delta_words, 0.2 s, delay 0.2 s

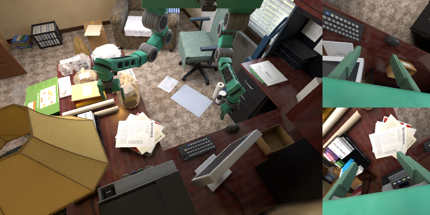R -275 821 625, 0 100 0, 100 0 1, 104. L 436 972 598, 11 99 -4, 86 -7 51, 76. Base. Camera 1240, 1 83 56, 100 -1 0

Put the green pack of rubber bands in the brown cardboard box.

R right 0 tipaway 0 L left 74 up 13 near 12 tipaway 3 cw 16 tipleft 4 B500500500
